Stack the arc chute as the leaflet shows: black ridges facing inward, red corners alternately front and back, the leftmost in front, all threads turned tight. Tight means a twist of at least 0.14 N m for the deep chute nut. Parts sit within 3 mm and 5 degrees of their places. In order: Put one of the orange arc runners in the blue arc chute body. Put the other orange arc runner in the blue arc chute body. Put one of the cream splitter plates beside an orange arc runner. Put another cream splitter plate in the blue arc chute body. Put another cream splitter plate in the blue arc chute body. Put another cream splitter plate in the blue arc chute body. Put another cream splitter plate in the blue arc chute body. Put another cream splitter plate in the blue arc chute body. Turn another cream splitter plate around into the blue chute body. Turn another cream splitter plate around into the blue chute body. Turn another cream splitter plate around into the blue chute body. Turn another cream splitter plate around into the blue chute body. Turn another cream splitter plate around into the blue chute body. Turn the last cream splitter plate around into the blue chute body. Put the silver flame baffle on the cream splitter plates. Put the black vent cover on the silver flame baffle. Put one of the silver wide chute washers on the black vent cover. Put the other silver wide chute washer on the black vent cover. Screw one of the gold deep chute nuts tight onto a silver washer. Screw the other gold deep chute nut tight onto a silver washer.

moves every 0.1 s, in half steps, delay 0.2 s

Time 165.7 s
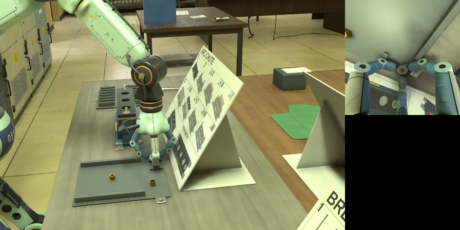C522 R485631494500600500486500599028t500478633i519511633m480511632e422512516

Rt500503500m504498500
Rt500504500m504498500
Rt500504500m504498500
Rt500504500m504498500
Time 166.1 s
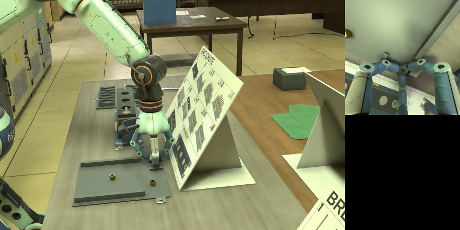C522 R485631494500600500486500599020t500484633i519511633m485508632e422512516

Rt500500499m501500500
Rt500501498i496498498m503498498
Rt500502497i494497497m504497496
hold
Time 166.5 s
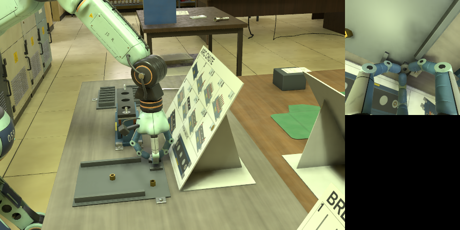C522 R485631494500600500486500599017t500487633i519511633m488507633e422512516

Rm504498497
Rt500502499
hold
R500498500
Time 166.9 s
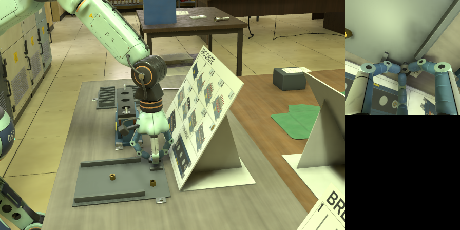C522 R485631494500600500486500599016t500487632i519511633m488506632e422512516

R500484500
R500466500
R498442501
R498420501
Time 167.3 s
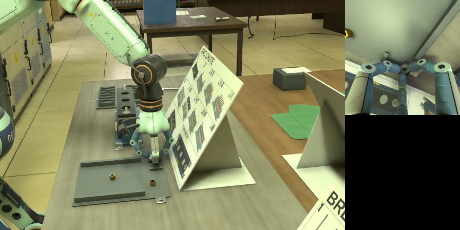C522 R485629494500600500486500599016t500487632i519511633m488506632e422511517

R498404501
R498392507
R492398531501506502500i495497497m505499497
R483420559501510502500
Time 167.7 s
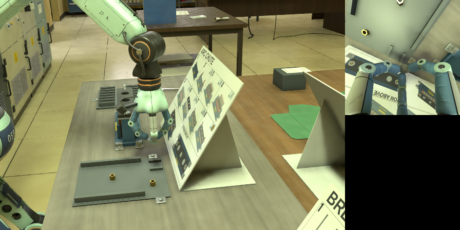C522 R485613494500600500486500599016t500486632i519511633m488506632e416501518

R474452586500514500500
R469482606500518500500
R466496613501518502500
R466500611502518501500
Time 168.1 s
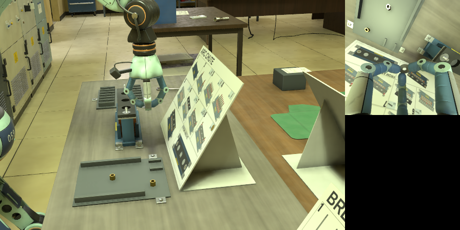C522 R481595506501600500493500600016t500487632i519511633m488506632e408489526

R466500611502518501500
R466500611502518499500
R466500613502518499500
R464500613502518501500
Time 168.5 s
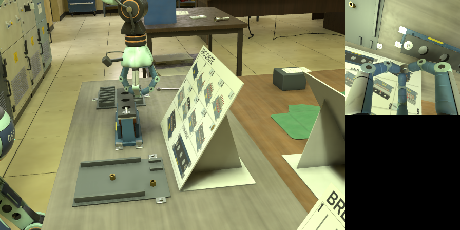C522 R473595530500600500507500600016t500487632i519511633m488506632e402482537

R466502611501518502500
R466500611501520502500
R466500611502520499500
R469500606502518499500
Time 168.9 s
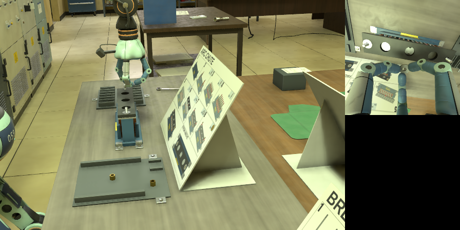C522 R465595555500600499521501598016t500487632i519511633m488506632e396479546

R471502593502514501500
R479506574502512501500
R487518543
R496528516502502499500
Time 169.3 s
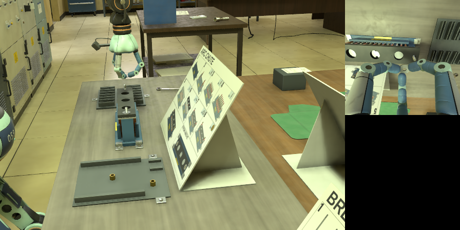C522 R458595577500600499534501594016t500487632i519511633m488506632e393478555

R499520504
hold
R500500500
Ri495496497m506500497
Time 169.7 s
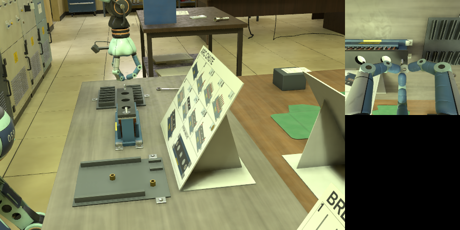C522 R456599583500600500538500593016t500486632i519511633m488506632e395479558

R499502498
R500510494
R501518489
R502520493t500501500i496497497m503499498
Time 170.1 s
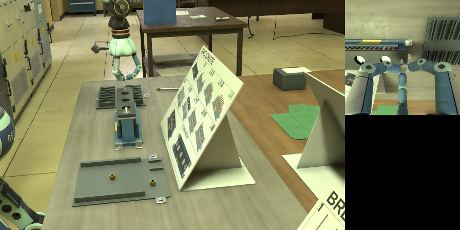C522 R456599583500600500537500593017t500486632i519510633m489507632e395479557

R501518498
R500514500
R500510500
R500506500
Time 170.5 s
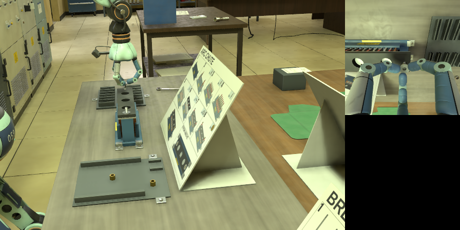C522 R456603582500600500537500593017t500486633i519510633m489507632e397481558

hold
hold
R500512500
R499520498i497499498m502499498
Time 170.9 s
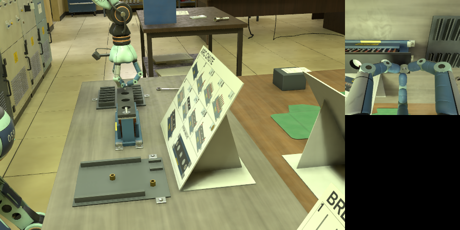C522 R456605582500600500537500593017t500486633i519510632m489507632e398481558

R499516498t500501500i499500500m501500500
R498508501t500499500i501500500m499501500
Rt500496500i503501500m497502500
R500500500t500494500i505502500m495502500
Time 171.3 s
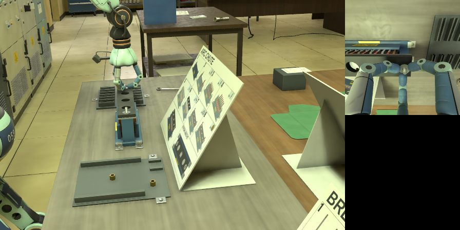C522 R456607582500600500537500593017t500486633i519510632m488508632e399483558

Rt500490500i503502500m493503500
Rt500494500i499500500
hold
R500496500t500503500i495499500m501499500
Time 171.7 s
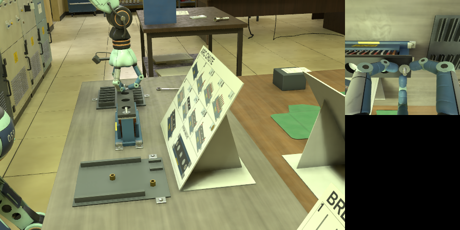C522 R456608582500600500537500593027t500480633i523512632m484510632e399483558

R500474500t500503499i499500499
R501452496t500504498i497499498m504497498
R499446473500498500500t500501500i499499500m501499500
R500452446500496500500t500502499i496498499m503498498
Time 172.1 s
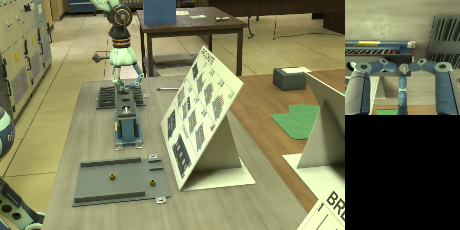C522 R456605582500600500537500593026t500479633i519511632m482510632e398482558

R502472415500494500500t500499501i499499501m499501501
R501490390499490502500
R503500379499490502500t500499501
R503500379498490501500
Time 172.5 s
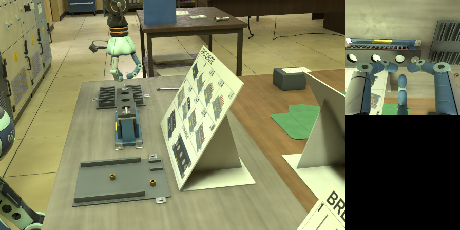C522 R457596571501600501535499594021t500481632i517510631m485509631e392476552

R501500380498490501500
R501500380498490501500
R501502382498490501500
R503502381498490501500
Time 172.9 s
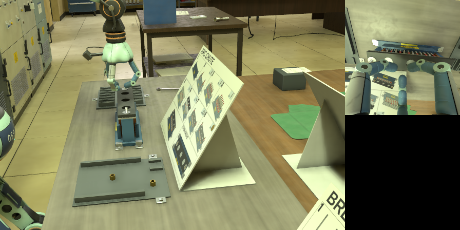C522 R457595544500600501527499596024t500480633i517510632m483510632e392475542

R503500379498490499500
R503500379498490499500
R502500377498490501500
R502502377498490501500
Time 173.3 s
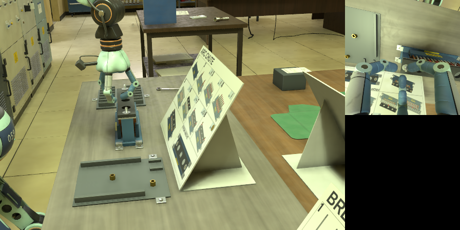C522 R458596518500600501520499598024t500480633i517510632m483510632e393476533

R503502379498490501500
R501504382498490501500
R503520396498492499500
R502542417498494499500
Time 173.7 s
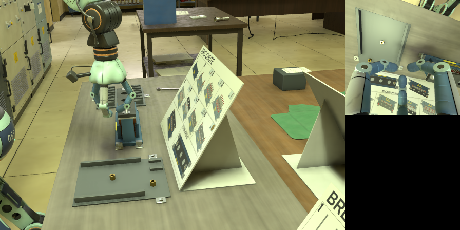C522 R459596491500600501512499599024t500480633i517510632m483510632e396480521

R501564450498496501500
R501580481
R501586496
R501580502
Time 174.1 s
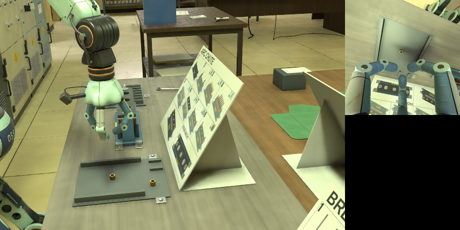C522 R459604473500600501507499600024t500480633i517510632m483510632e402488510

R501568502
R500554500
R502530499
hold
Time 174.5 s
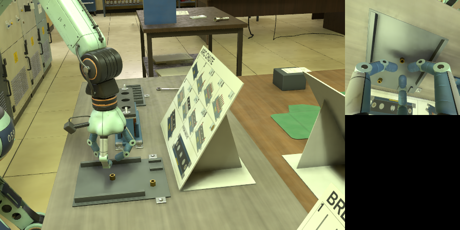C522 R459622472499600500507500600024t500480633i517510632m483510632e408497506

hold
hold
R500512500500498500500
R500522500500496500500
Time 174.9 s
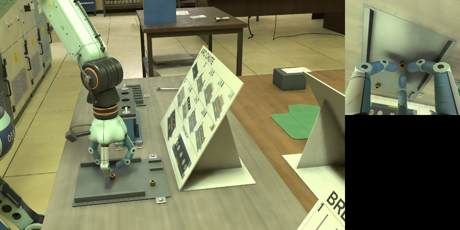C522 R460626472500600500507500600024t500480633i517510632m483510632e410499506

R500522500
R500520500
R500518500
R500516500
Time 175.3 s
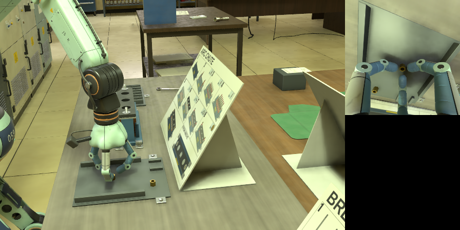C522 R459630472500600500505500600024t500480633i517510632m483510632e411501505

R500510500
hold
hold
Rt500505500i496498500m504498500
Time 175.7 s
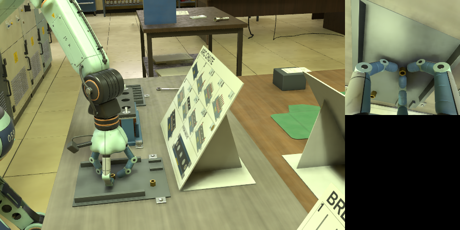C522 R459632472500600500505500600024t500480633i517510632m483510632e412504504

hold
Rt500505500i496498500m504497500
Rt500504500i496498500m504497500
Rt500504500i496498500m504497500
Rt500499500i499500500m501500500
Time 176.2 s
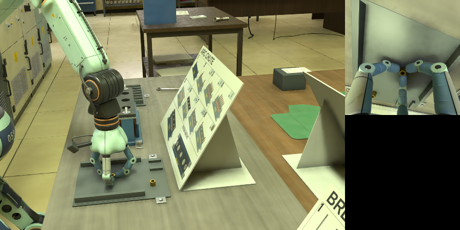C522 R459632472500600500505500600014t500485633i514508632m487508632e412504504

Rt500502498i496498497m504498497
Rt500505496i492496494m508496494
Rt500508494i490494492m510494491
Rt500507495m510494492
Ri491495494m509495494
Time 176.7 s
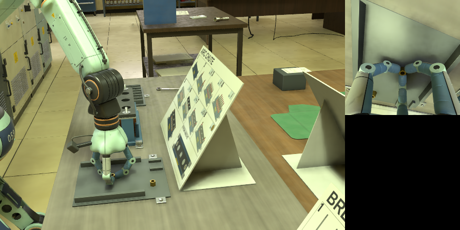C522 R459632472500600500505500600011t500487632i512507632m488507632e412504504

Rt500506496
hold
R500498500
R500484500
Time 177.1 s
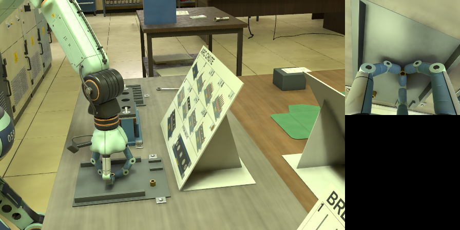C522 R459632472500600500505500600010t500487631i512507631m489506631e412504504

R500468500
R498452501
R498438501
R500416500
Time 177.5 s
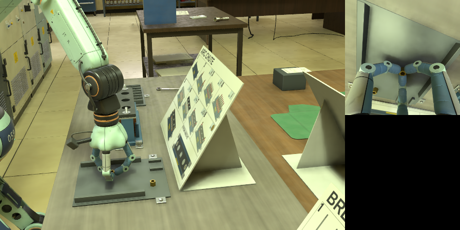C522 R460629472500600500505500600010t500487631i512507631m489506632e411501505

R501396504
R501390518500502500500
R502398537500506500500
R507432571501512502500
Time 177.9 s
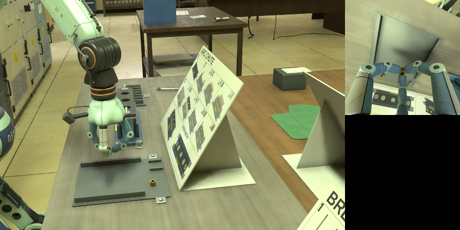C522 R460611472500600500505500600010t500487631i512507631m489506632e404491509

R511468603501518502500
R513488619502522501500
R513498623502522499500
R511502619500522500500
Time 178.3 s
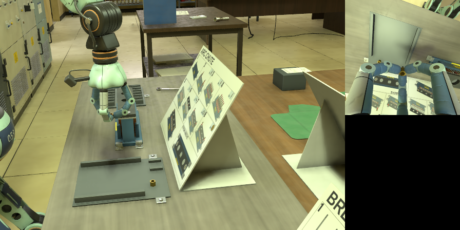C522 R461595487500600499514501599010t500487631i512507631m489506632e397481520

R511500617502522499500
R509500603502518499500
R508506583502514499500
R505520548502510501500
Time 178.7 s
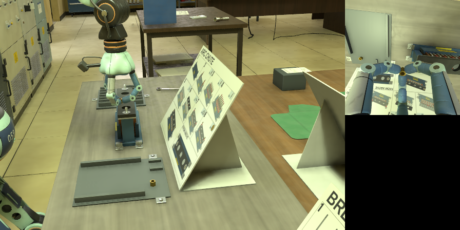C522 R463595514500600499530501595010t500487631i512507631m489506632e396478531

R501530520
R502522506
hold
hold
